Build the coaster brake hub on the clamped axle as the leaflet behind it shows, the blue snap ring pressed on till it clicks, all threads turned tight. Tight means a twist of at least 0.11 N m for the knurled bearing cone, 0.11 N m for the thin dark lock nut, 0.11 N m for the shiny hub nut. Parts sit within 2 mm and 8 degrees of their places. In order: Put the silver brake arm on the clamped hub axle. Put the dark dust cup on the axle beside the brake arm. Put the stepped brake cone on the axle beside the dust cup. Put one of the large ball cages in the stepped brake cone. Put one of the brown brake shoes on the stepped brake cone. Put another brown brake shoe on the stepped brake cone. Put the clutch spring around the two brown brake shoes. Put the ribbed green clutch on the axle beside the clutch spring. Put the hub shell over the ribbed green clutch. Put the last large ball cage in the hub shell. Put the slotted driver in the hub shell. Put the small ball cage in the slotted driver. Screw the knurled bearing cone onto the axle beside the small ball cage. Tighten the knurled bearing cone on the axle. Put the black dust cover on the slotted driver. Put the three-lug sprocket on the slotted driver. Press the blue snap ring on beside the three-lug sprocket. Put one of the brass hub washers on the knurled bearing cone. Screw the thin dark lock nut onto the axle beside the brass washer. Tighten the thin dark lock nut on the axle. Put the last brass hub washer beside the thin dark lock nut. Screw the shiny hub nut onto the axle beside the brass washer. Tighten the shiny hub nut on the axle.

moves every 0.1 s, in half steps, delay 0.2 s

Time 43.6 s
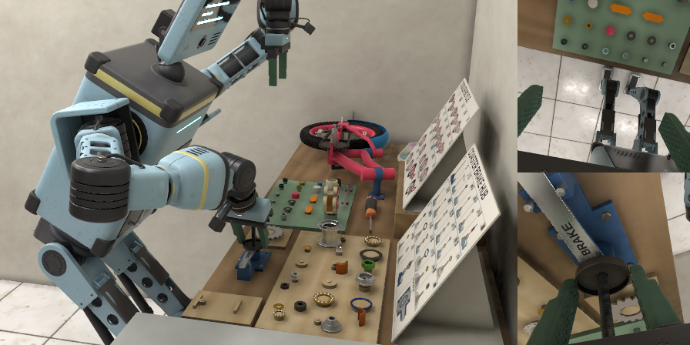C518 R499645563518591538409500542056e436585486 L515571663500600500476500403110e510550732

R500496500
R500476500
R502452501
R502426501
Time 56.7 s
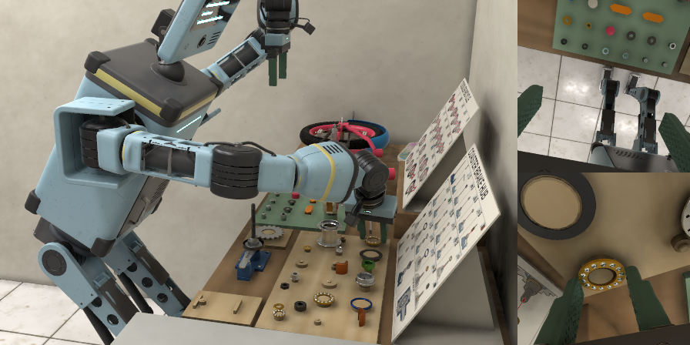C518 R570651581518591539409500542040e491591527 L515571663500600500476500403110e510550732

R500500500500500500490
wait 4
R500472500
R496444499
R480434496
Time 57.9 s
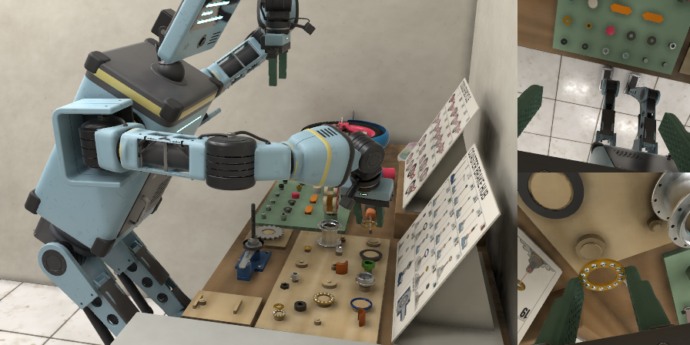C518 R566639580518591538409500542040e488584522 L515571663500600500476500403110e510550732

R395462475501500503500e430470431
R395464475
R395464475
R395462475
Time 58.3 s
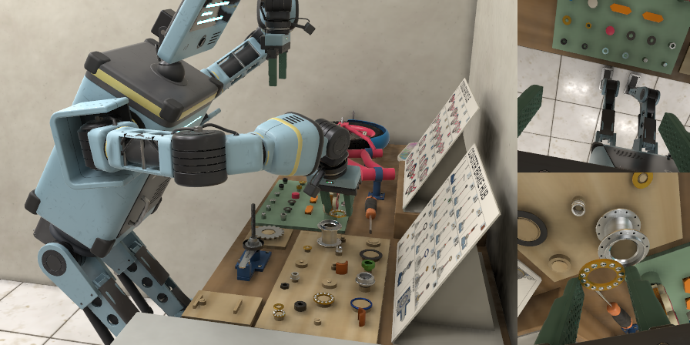C518 R543629574518590538409500542040e470576503 L515571663500600500476500403110e510550732

R395462475
R394462477
R396464477e410490461
R404466478
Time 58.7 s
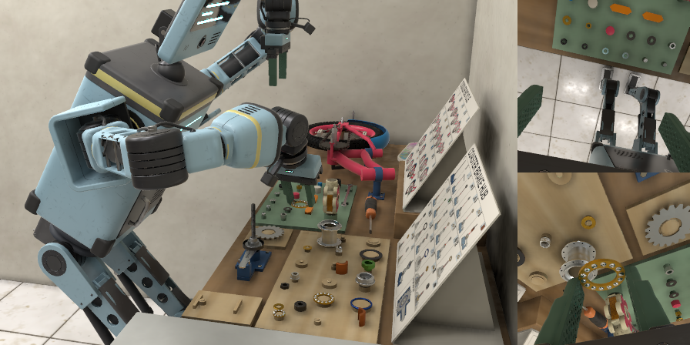C518 R520621568518591538409500542040e452574492 L515571663500600500476500403110e510550732

R416474479
R445500487
R475528494
R492556498
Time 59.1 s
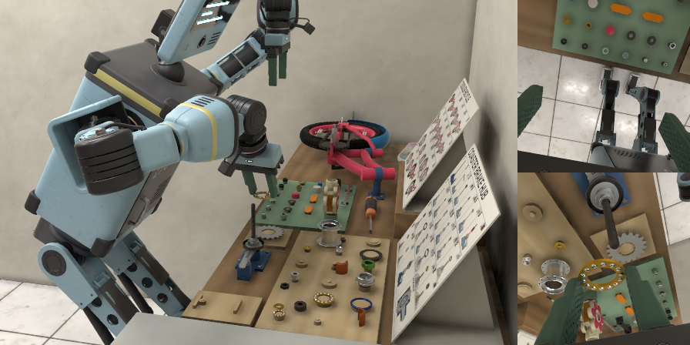C518 R503615564518591538409500542040e439574488 L515571663500600500476500403110e510550732

R498572499
R500578500
R500576500e501520498
R500566500
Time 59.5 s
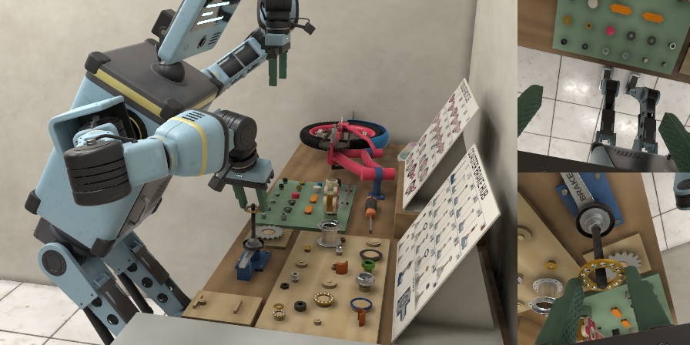C518 R499628563517591538409500542040e436580486 L515571663500600500476500403110e510550732

R500550500
R500528500
R501510498
hold
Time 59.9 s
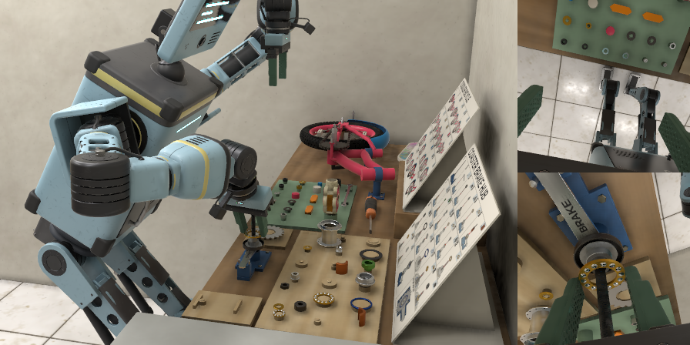C518 R499641563517591538409500542040e437583486 L515571663500600500476500403110e510550732

hold
hold
R500502500
R501508498
R499512497
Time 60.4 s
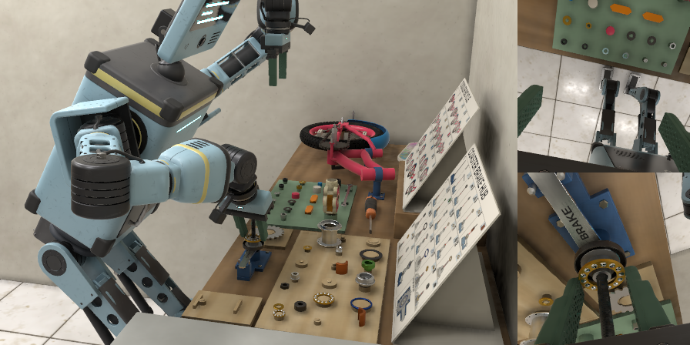C518 R499641563517591538409500542040e437583486 L515571663500600500476500403110e510550732

R498510499
hold
R500502500
hold
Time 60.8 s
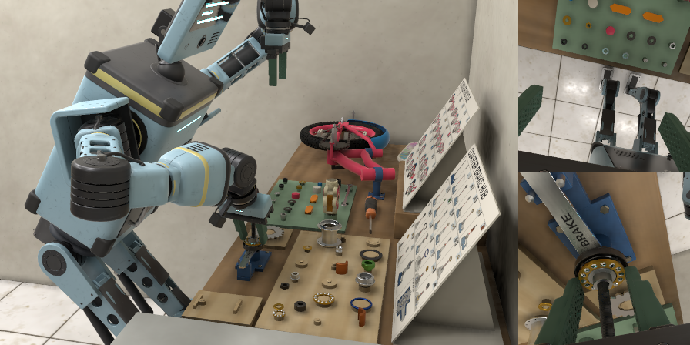C518 R499643563518591538409500542040e437584486 L515571663500600500476500403110e510550732

hold
R500500500500500500512
hold
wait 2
R500496500
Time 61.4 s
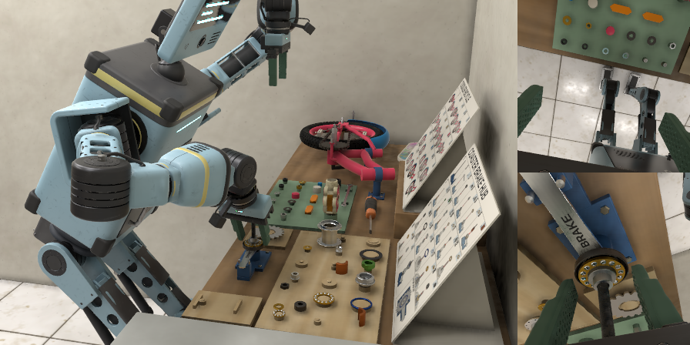C518 R499643563518591538409500542052e437584486 L515571663500600500476500403110e510550732

R500476500
R500452500
R500426500
R503410499e495464503
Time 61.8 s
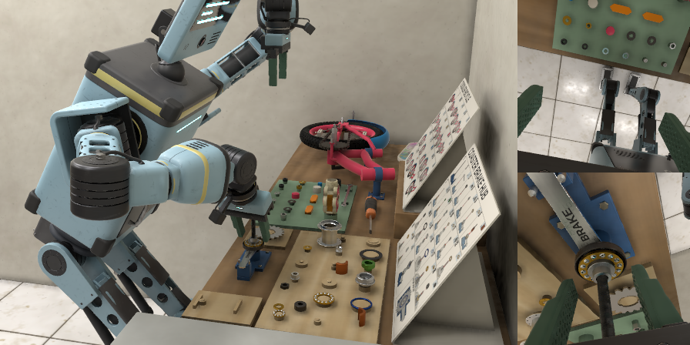C518 R499640563518591538409500542052e436583486 L515571663500600500476500403110e510550732

R511412497500498500500
R523428493498496499497
R543462484491482501500
R560494475482468503500
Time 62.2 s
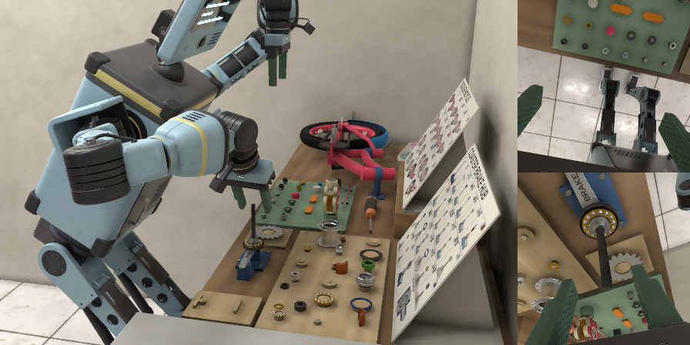C518 R501622562518591538409500541051e436577487 L515571663500600500476500403110e510550732

R577520470479462502500
R587532465477462501500e581492534
R589538464477462501500e580494538
R591538464477460501496e582496545
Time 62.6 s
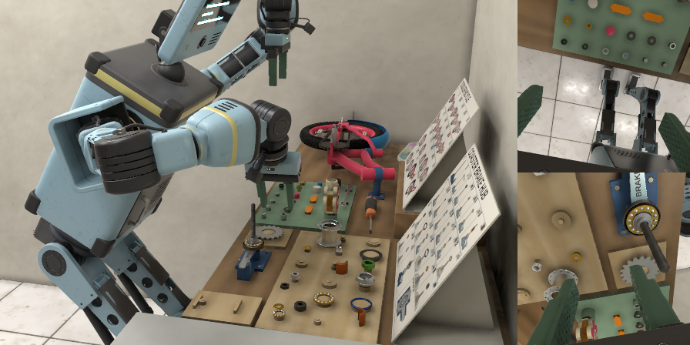C518 R514621557509595530402503519049e448574491 L515571663500600500476500403110e510550732

R592540462475460500500
R590540462475462500500
R582540466477464499500
R570542470479466500500
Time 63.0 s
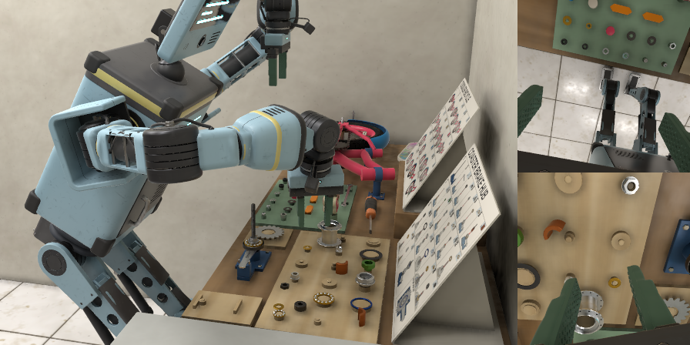C518 R534629549501599515401502490045e465574500 L515571663500600500476500403110e510550732

R545546479484474497500
R520544490489484496500
R506528496495492496500
R503510499
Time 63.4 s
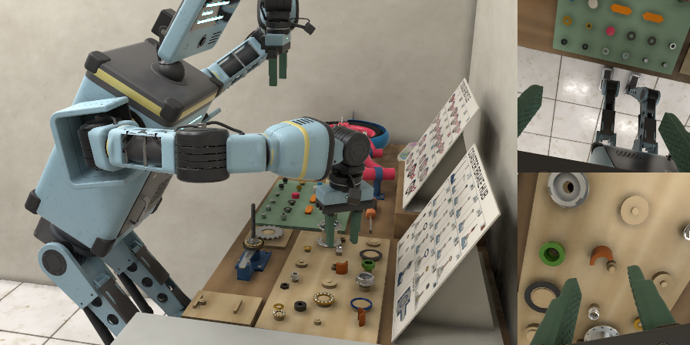C518 R546640544499600501406500467045e477578510 L515571663500600500476500403110e510550732

hold
hold
R500518500498498499494
R500534500497496501492
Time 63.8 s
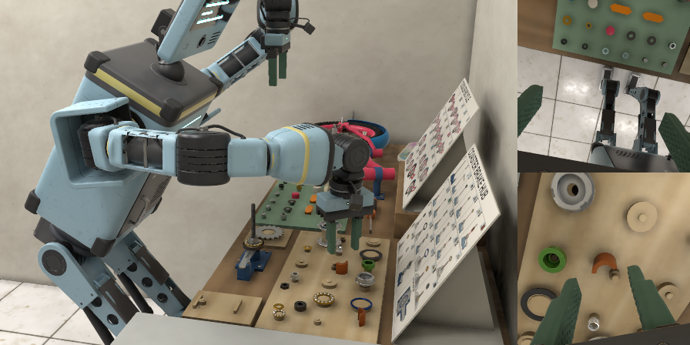C518 R547641544500600501406501466045e477578510 L515571663500600500476500403110e510550732

R498538499
R501530498500498500500
R500526500
R500524500
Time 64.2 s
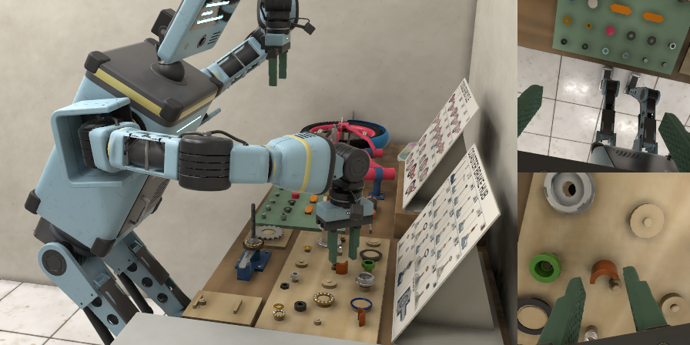C518 R547648544500600500407500464037e478582510 L515571663500600500476500403110e510550732

R500514500
hold
hold
R500500500500500500463
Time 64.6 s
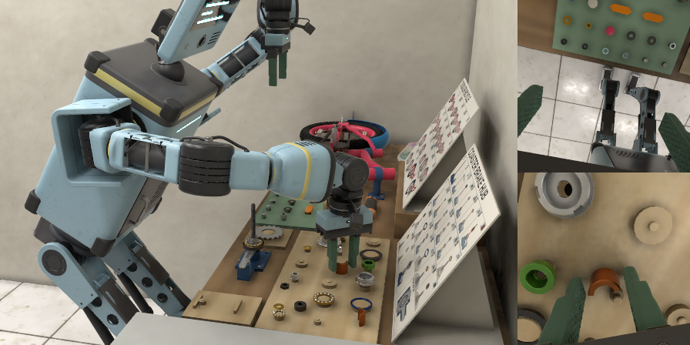C518 R547651544500600500407500464037e478583510 L515571663500600500476500403110e510550732

hold
hold
hold
hold
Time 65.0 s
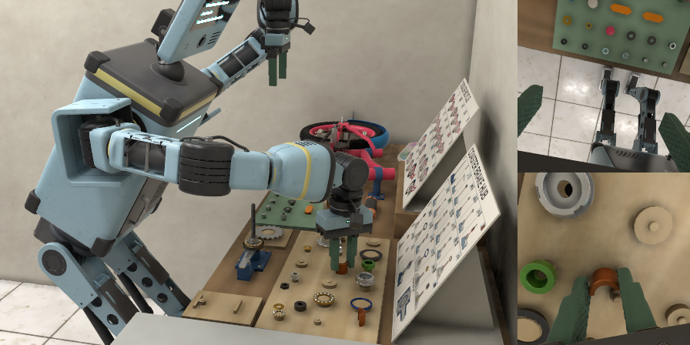C518 R547651544500600500407500464027e478583510 L515571663500600500476500403110e510550732

hold
R497476501e498480499
R492450504500498500500
R474440510500484500500
R448444519500468500500
R428444527500458500500
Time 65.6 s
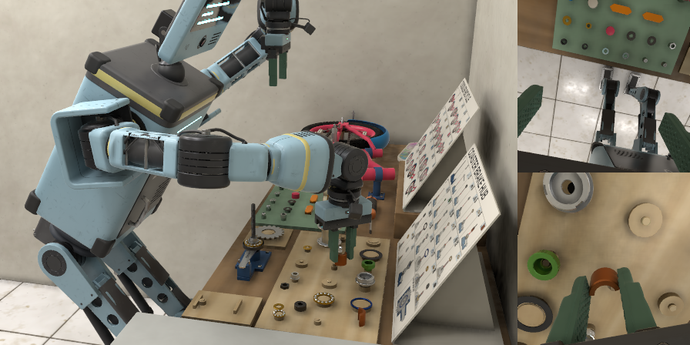C518 R546644545500600500408500462027e478580510 L515571663500600500476500403110e510550732

R416440532501452503500
R412440533501448503500
R412438533499448502500e457466476
R412438533499448502500
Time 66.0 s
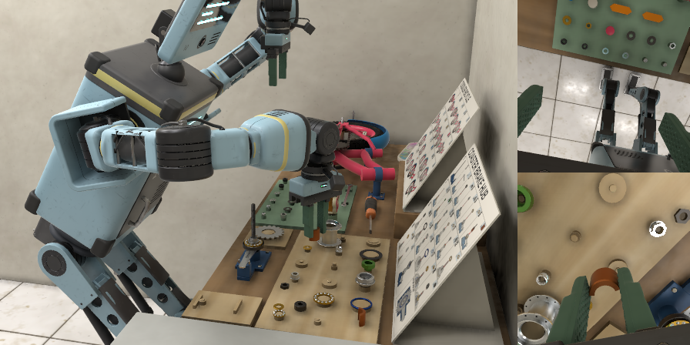C518 R530632550500600500424500435027e470574504 L515571663500600500476500403110e510550732

R413438535501450503500
R416442534501452503500
R424450528499456502500
R445472520499464502500
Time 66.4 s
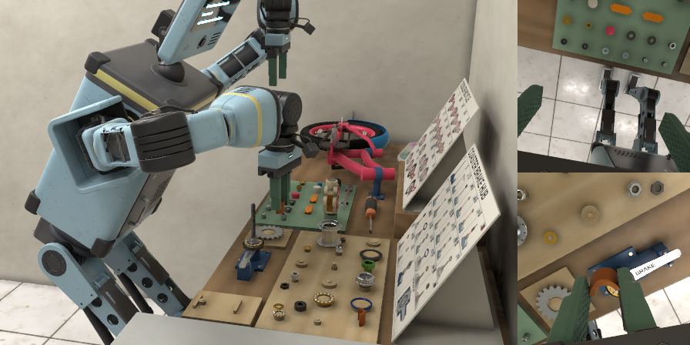C518 R511619557500600500454500411027e461568499 L515571663500600500476500403110e510550732

R469500513502474501500
R487536506502486501500e497512495
R497562501e502522494
R500576500e506530496
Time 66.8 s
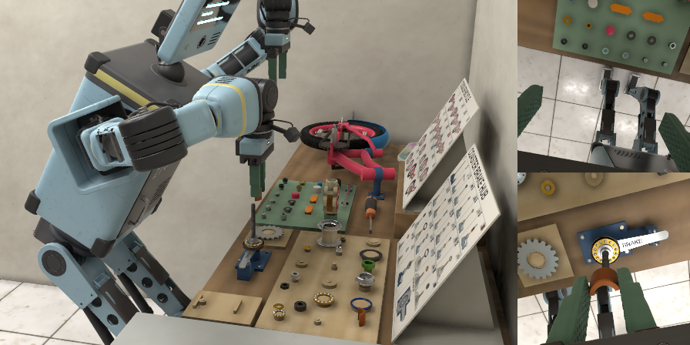C518 R501615561500600500476500403027e458566497 L515571663500600500476500403110e510550732

R500576500e506530496
R500566500500500500500e507528498
R500550500
R498528499
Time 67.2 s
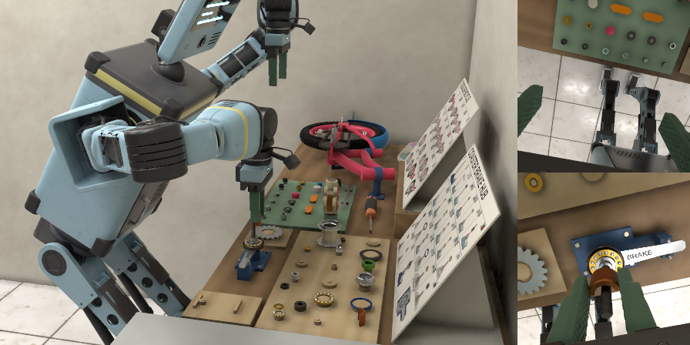C518 R501631561500600500477500403027e459572496 L515570663500600500476500403110e510550732

R500508500
hold
hold
R500508500
R500516500
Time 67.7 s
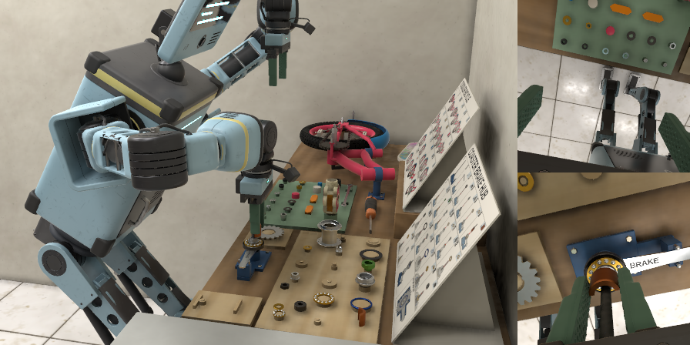C518 R501636561500600500477500403027e459575496 L515571663500600500476500403110e510550732

R498516499
R496510501
R495506503
R495506503
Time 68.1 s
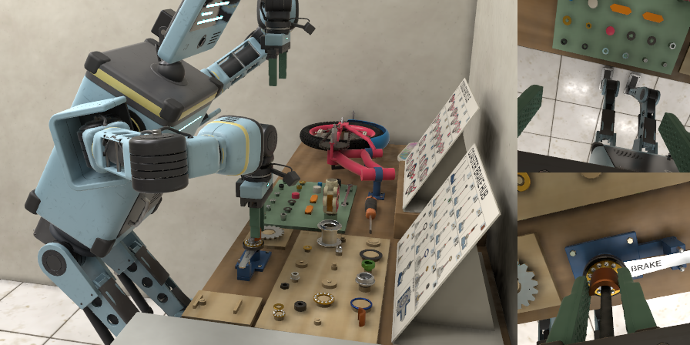C518 R501639561500600500477500403027e460576496 L515571663500600500476500403110e510550732

hold
hold
hold
R500500500500500500511
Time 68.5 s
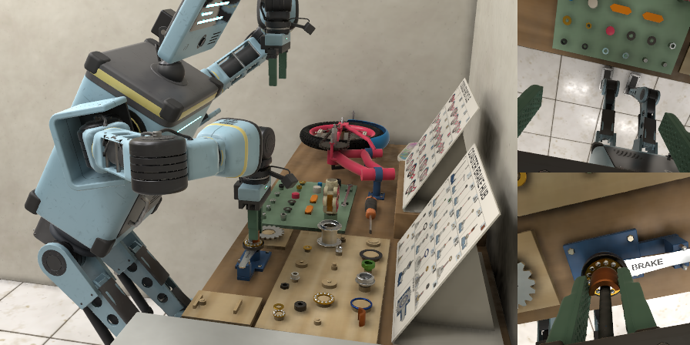C518 R500640561500600500477500403027e459577496 L515571663500600500476500403110e510550732

hold
hold
hold
R500486500
R501464498
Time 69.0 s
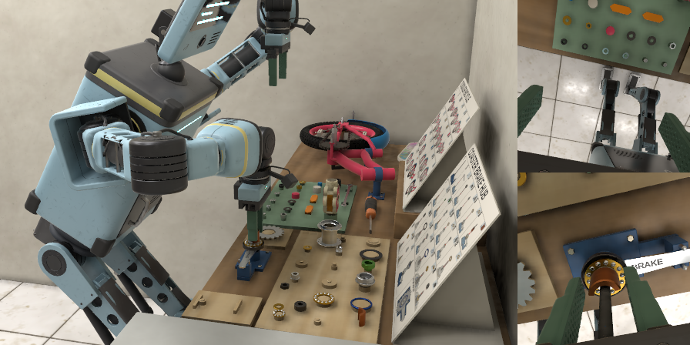C518 R500640561500600500477500403038e459577496 L515571663500600500476500403110e510550732

R504454495500504500500
R507462490500512500500
R515480480500526500500
R525494468500542500500
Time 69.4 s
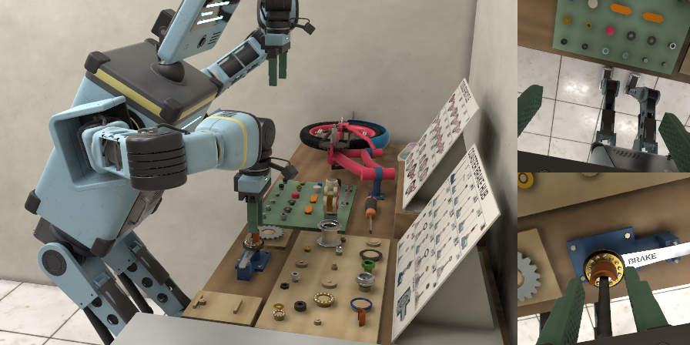C518 R500634561500600500476500403038e458575496 L515571663500600500476500403110e510550732

R530504457500554500500e485496493
R534508452500560500500
R537508451500562500500
R537508451500562500500
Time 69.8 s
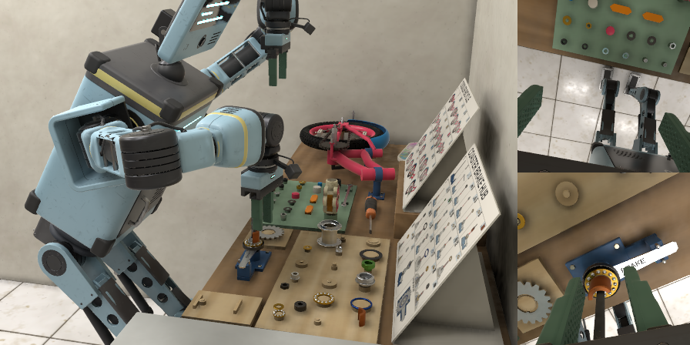C518 R505632555500600500449500414038e456574495 L515571663500600500476500403110e510550732

R535508448500564500500
R535508448498564499500
R537508451498562499503e500500500
R539506451500562500500e500498500
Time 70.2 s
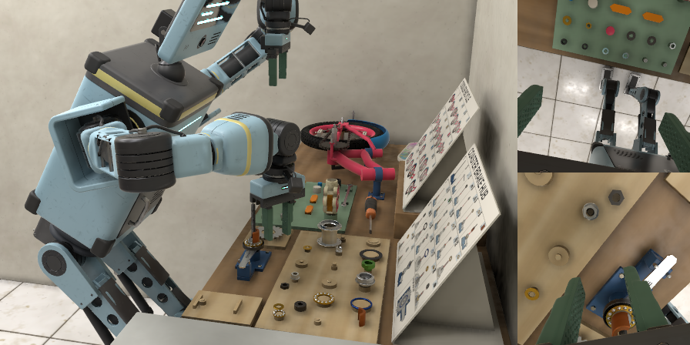C518 R513633544500600500416500446038e454575493 L515571663500600500476500403110e510550732

R537506451500562500500e504502501
R535508450498562499500e504504501
R537508451498564499500e509498505
R537508449500564500500
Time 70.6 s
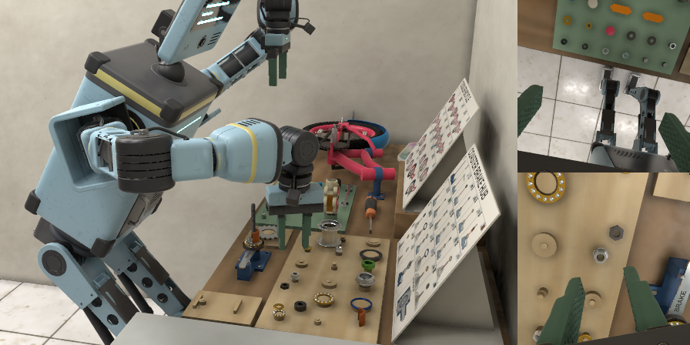C518 R521635533499600500400499490038e454576493 L515571663500600500476500403110e510550732

R537506449499562497500
R537508451499562497500
R537506451500564500500
R537508451500564500500
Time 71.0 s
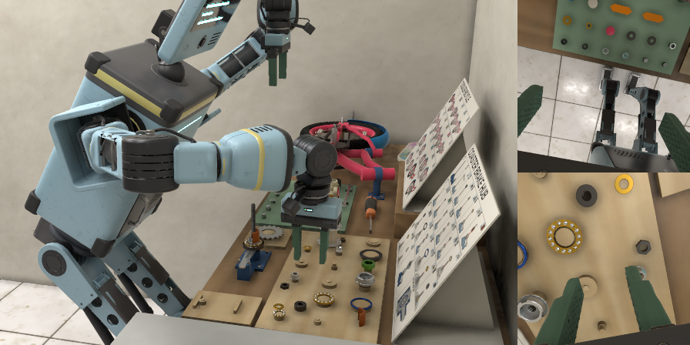C518 R528637523500600500407500537041e457576494 L515571663500600500476500403110e510550732

R537508451498562499500
R537508451498562499500
R537506449498562499500
R537506449499562497500e532500519
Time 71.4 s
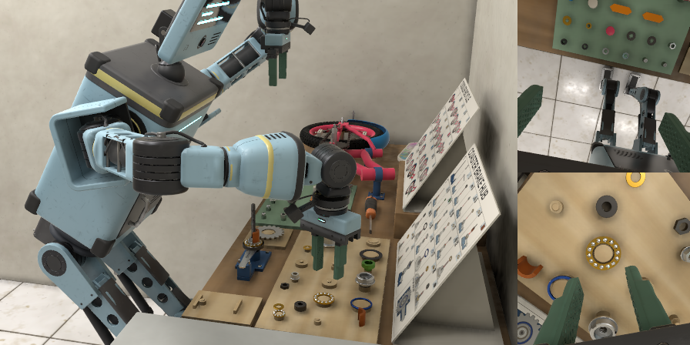C518 R538638511500600500439500579041e462578498 L515571663500600500476500403110e510550732

R537506451499562497500
R535506450498562499500
R530506459500554500503
R522506469500540500500
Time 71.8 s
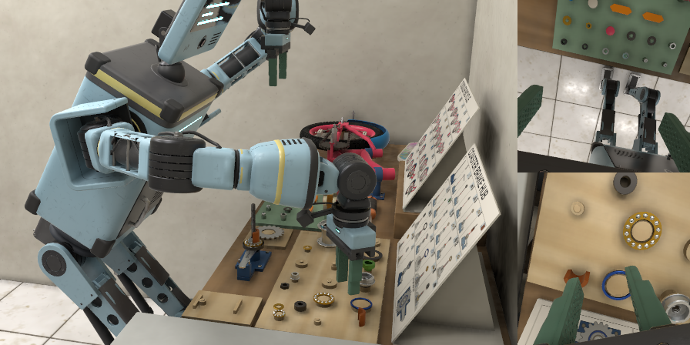C518 R546640500500600500481500598041e470579502 L515571663500600500476500403110e510550732

R512504481498524499500
R505500491
hold
R500500500
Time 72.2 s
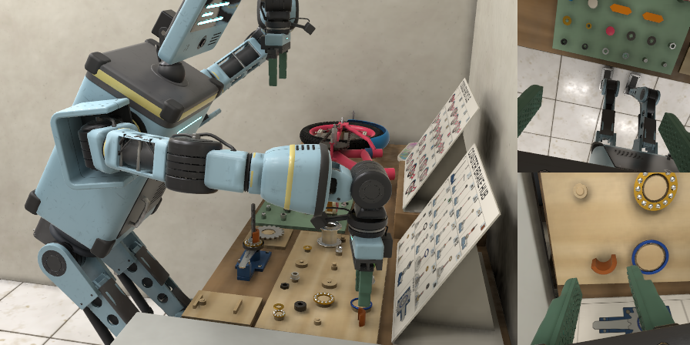C518 R550641494500600500507500600044e473581506 L515571663500600500476500403110e510550732

hold
hold
hold
R501522503502498501494
R500542506503496499493
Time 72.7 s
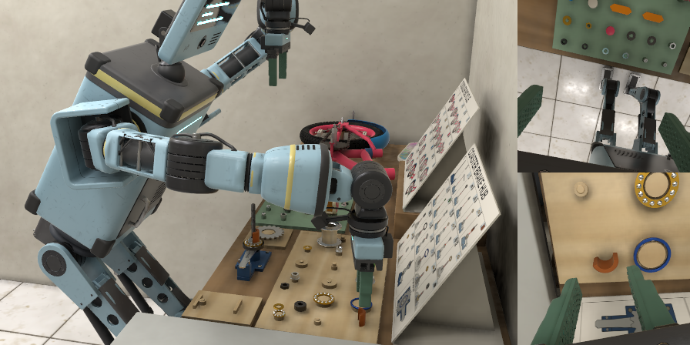C518 R550641494500600500507500600044e473580506 L515571663500600500476500403110e510550732

R500546506500496500500
R499534502
R500518500500498500500
hold
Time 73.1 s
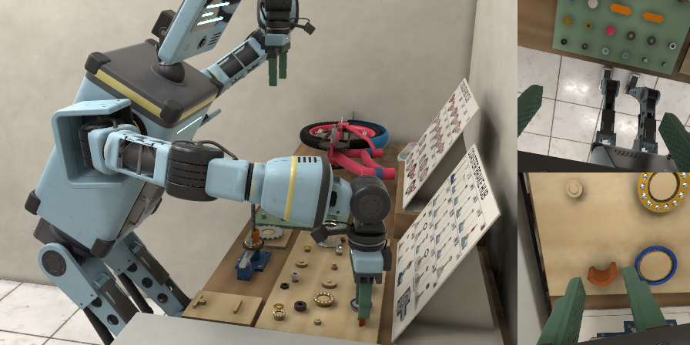C518 R550648495500600500505500600037e474584505 L515571663500600500476500403110e510550732

R500500500
R500500500500500500463
hold
R500500500
hold
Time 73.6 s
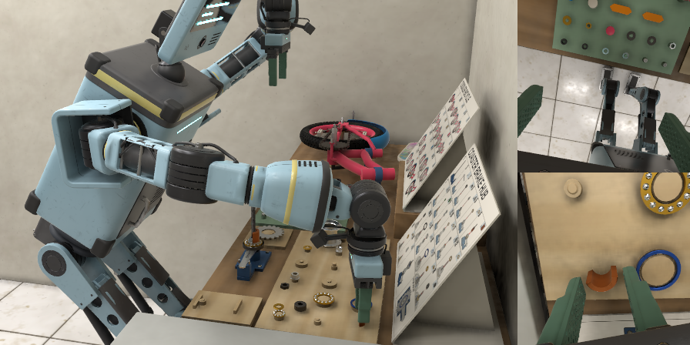C518 R550650495500600500504500600037e474585506 L515571663500600500476500403110e510550732

hold
hold
R499476502
R496454505500498500500
R487454515500482500500
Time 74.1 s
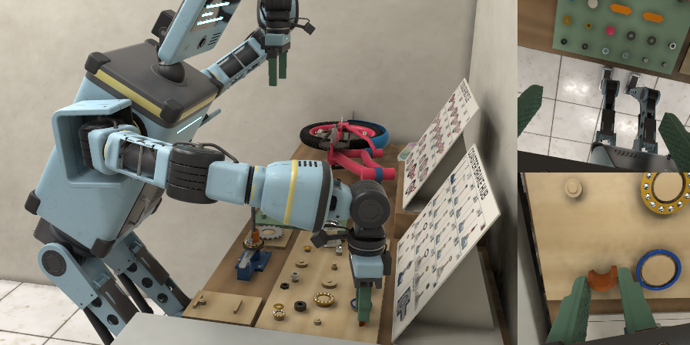C518 R550650495500600500504500600027e474585506 L515571663500600500476500403110e510550732

R476468530500462500500
R464472547502442501500
R453470561502428501500e453476468
R447468567500420500500e454474473
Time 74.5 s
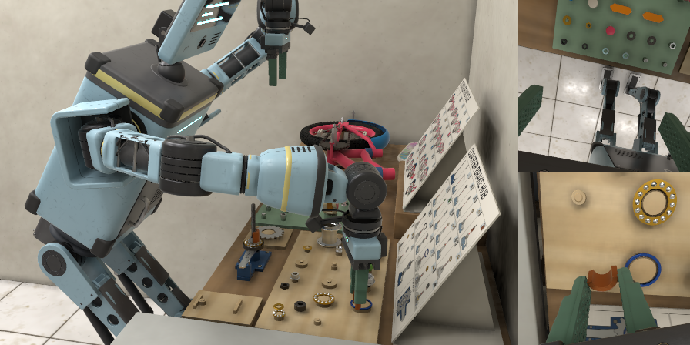C518 R547641498500600500490500600027e470580503 L515571663500600500476500403110e510550732

R445466568500416500500e459480476
R445468568501416503500e464484482
R446468569501416503500
R446468571501416503500
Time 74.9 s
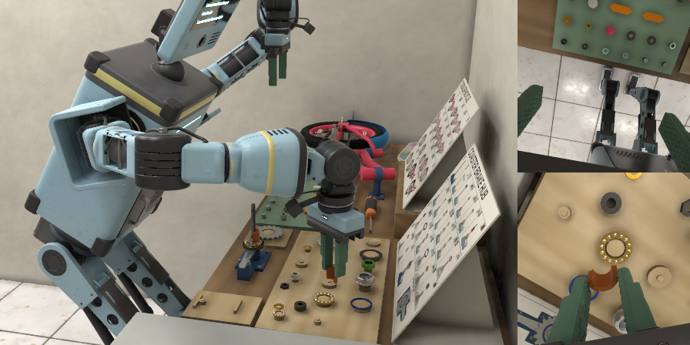C518 R536635512501600499438501578027e460576496 L515571663500600500476500403110e510550732

R446464569502416501500
R444466570502414501500
R446466569502416501500e485486495
R446468569501416503500e492482499
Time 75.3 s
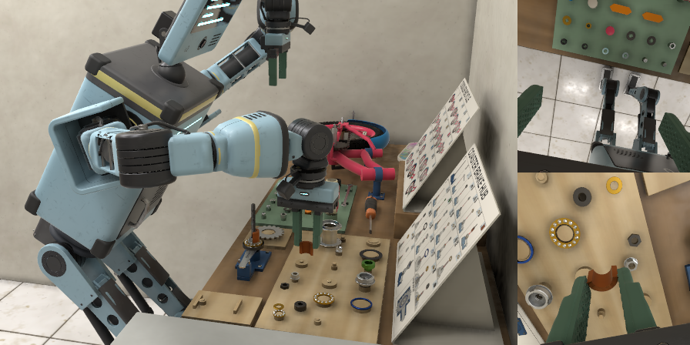C518 R524628526500600500404500528027e454573494 L515570663500600500476500403110e510551732

R446468571500416500500e496486501
R444468570500416500500e497488501
R445466568502416501500e506484508
R446466569501416503500e510480509
